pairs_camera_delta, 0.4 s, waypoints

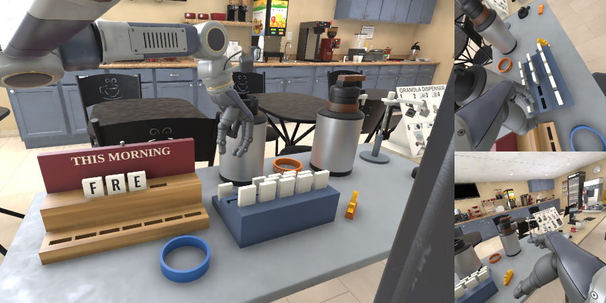R 472 -18 393, -55 29 79, 59 -54 60, 96, tips 15 -12 123, 21 106 124, 4 106 125, -13 107 122, -28 104 102. L 8 -4 604, -22 97 12, -75 -9 -65, 30, tips 15 -24 124, 24 -69 125, 6 -69 126, -10 -40 66, -22 -39 59. Base. Camera 1173, 2 -92 -39

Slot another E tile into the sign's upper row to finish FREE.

R: position x=+0 y=+0 z=+0 rotation rx=+0.1 ry=+0.0 rz=+0.0 | L: position x=+57 y=+6 z=+5 rotation rx=+1.1 ry=-26.4 rz=-11.3 grip=+1 thumb thumb_x=+0 thumb_y=+0 thumb_z=+0 index index_x=+0 index_y=+0 index_z=+0 middle middle_x=+0 middle_y=+0 middle_z=+0 ring ring_x=+0 ring_y=+0 ring_z=+0 little little_x=+0 little_y=+0 little_z=+0 | base forward=+0 left=+0 turn_left=+0.0
